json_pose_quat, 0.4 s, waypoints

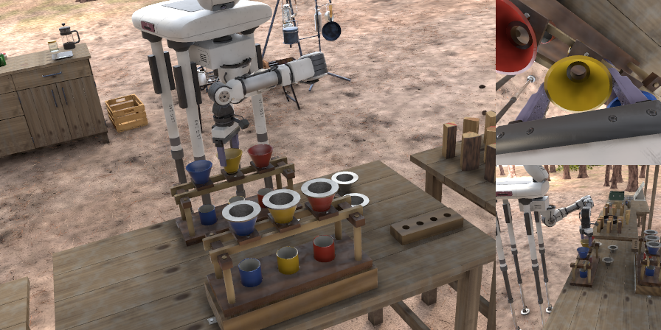R 543 -233 246, 0 0 -100, 54 -84 0, 88. Base. Camera 1988 -958 1010, -79 43 -45, 53 84 -12
{"arm": {"position": [0.543, -0.233, 0.246], "rotation": [0.002, 0.959, 0.284, 0.002], "gripper": 0.088}, "base": [0.000, 0.000, 0.000]}

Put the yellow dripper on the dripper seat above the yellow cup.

{"arm": {"position": [0.543, -0.231, 0.236], "rotation": [-0.001, 0.959, 0.284, -0.002], "gripper": 0.084}}
